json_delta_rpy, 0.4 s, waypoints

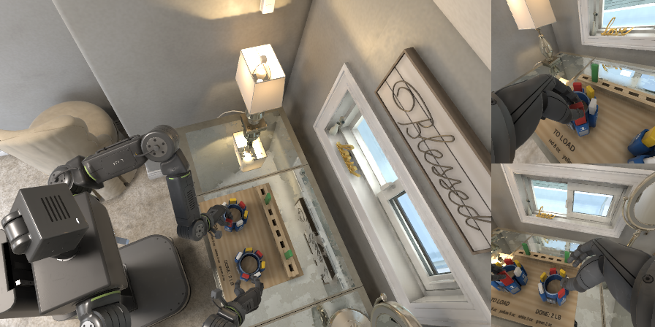R 450 -255 1051, 15 56 -82, 97 -25 1, 30, tips 13 18 105, 20 61 106, 5 61 105, -8 34 56, -18 33 50. L 490 -29 918, 39 -31 -87, -63 -78 0, 7, tips 14 -27 105, 20 -47 106, 6 -48 105, -8 -36 47, -18 -35 43. Base. Camera 364 -286 2045, 22 36 -91, 91 -41 6

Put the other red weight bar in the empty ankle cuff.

{"right": {"position": {"x": 0.0, "y": 0.2, "z": -0.1}, "rotation": {"roll": -0.3, "pitch": 0.0, "yaw": 0.7}, "thumb": {"thumb_x": 0.1, "thumb_y": 0.0, "thumb_z": 0.0}, "index": {"index_x": 0.0, "index_y": 0.1, "index_z": 0.0}, "middle": {"middle_x": 0.0, "middle_y": 0.5, "middle_z": 0.2}, "little": {"little_x": 0.2, "little_y": 0.0, "little_z": 0.1}}, "left": {"position": {"x": 1.0, "y": -0.1, "z": -35.9}, "rotation": {"roll": -0.1, "pitch": 0.0, "yaw": -0.2}, "grip": 0.00, "thumb": {"thumb_x": 4.2, "thumb_y": -15.1, "thumb_z": -4.6}, "index": {"index_x": -2.5, "index_y": 10.8, "index_z": -4.3}, "middle": {"middle_x": -0.6, "middle_y": 4.0, "middle_z": -2.5}, "ring": {"ring_x": -0.1, "ring_y": -0.2, "ring_z": -0.3}, "little": {"little_x": 0.5, "little_y": 0.4, "little_z": 0.4}}, "base": {"forward": -0.2, "left": 0.1, "turn_left": 0.0}}
